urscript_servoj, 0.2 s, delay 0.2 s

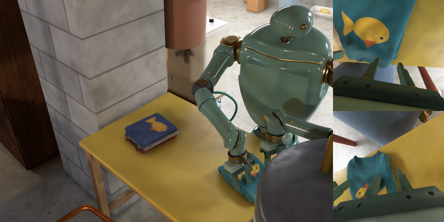R joints 93 2 -94 60 -112 82 -31, 581 55 67, -1 25 -97, 90 -42 -12, 45. L joints 82 31 -88 122 101 -125 16, 433 120 67, 20 14 -97, -88 46 -11, 50. Torso joints 218. Base. Camera 1527 370 1098, -67 -47 -58, -56 83 -3
servoj([1.6286, 0.0397, -1.6385, 1.0523, -1.9562, 1.4365, -0.5472]) # right
rq_move(151) # right
servoj([1.4225, 0.5479, -1.5348, 2.1375, 1.7630, -2.1758, 0.2723]) # left
rq_move(139) # left
set_torso([0.218])
set_base([0.000, 0.000, 0.0000])

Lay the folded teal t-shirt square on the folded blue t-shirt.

servoj([1.5698, 0.0394, -1.6327, 1.0177, -1.9513, 1.3797, -0.5666]) # right
rq_move(158) # right
servoj([1.3489, 0.5543, -1.5628, 2.1433, 1.6249, -2.1508, 0.2568]) # left
rq_move(148) # left
set_base([0.000, 0.000, -0.0007])
